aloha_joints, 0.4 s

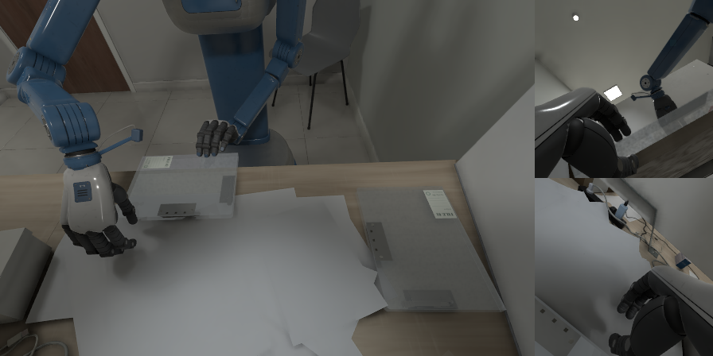R joints 42 38 -52 100 34 -75 41, 767 -194 790, -9 -1 -100, 99 11 -9, 39, tips 21 36 176, 30 97 178, 6 97 177, -18 98 173, -39 101 155. L joints -22 1 -33 91 15 57 -30, 491 -51 760, 99 -15 -8, -8 1 -100, 36, tips 22 -38 176, 30 -95 178, 6 -95 178, -18 -96 173, -39 -99 155. Torso joints 370. Camera 1087 177 1358, -64 -4 -77, 0 100 -5
[-0.390, 0.026, -0.581, 1.592, 0.263, 0.994, -0.526, 0.26, 0.022, -0.038, 0.176, 0.030, -0.095, 0.178, 0.006, -0.095, 0.178, -0.018, -0.096, 0.173, -0.039, -0.099, 0.155, 0.742, 0.655, -0.900, 1.740, 0.602, -1.311, 0.722, 0.29, 0.021, 0.036, 0.176, 0.030, 0.097, 0.178, 0.006, 0.097, 0.177, -0.018, 0.098, 0.173, -0.039, 0.101, 0.155, 0.370]

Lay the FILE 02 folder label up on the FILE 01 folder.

[-0.391, 0.025, -0.580, 1.594, 0.264, 0.991, -0.527, 0.26, 0.021, -0.037, 0.176, 0.030, -0.095, 0.178, 0.006, -0.095, 0.178, -0.018, -0.096, 0.173, -0.039, -0.099, 0.155, 0.739, 0.654, -0.901, 1.739, 0.598, -1.308, 0.723, 0.29, 0.021, 0.036, 0.176, 0.030, 0.097, 0.178, 0.006, 0.097, 0.177, -0.018, 0.098, 0.173, -0.039, 0.101, 0.155, 0.370]
